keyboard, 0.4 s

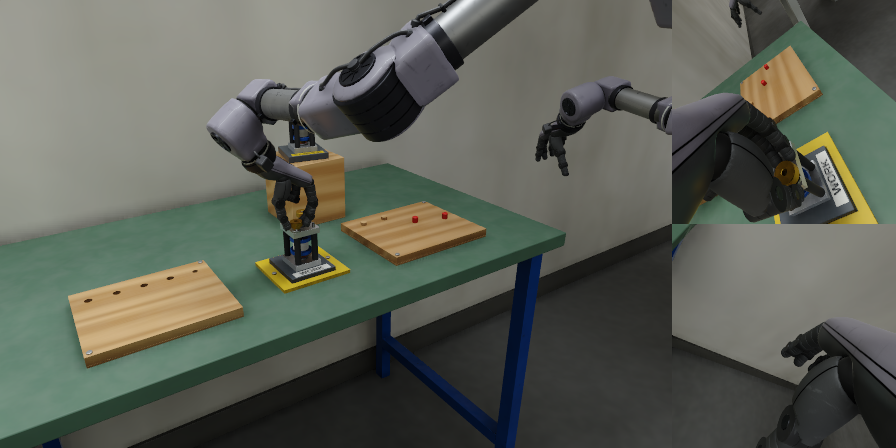R 570 419 1344, 20 98 10, -17 -7 98, 96, tips 15 -12 123, 26 105 124, 5 106 125, -16 106 122, -40 102 103. L -88 392 928, 0 100 -1, -80 -1 -60, 25, tips 15 -27 124, 22 -66 126, 5 -68 125, -12 -43 56, -28 -40 51. Base. Camera 1365, -1 40 92, 100 3 0

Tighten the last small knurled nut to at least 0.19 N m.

L> d2 f1 w3 q41 z3 index 0 -1 0 middle 0 1 0 ring 0 2 6 little 0 1 5
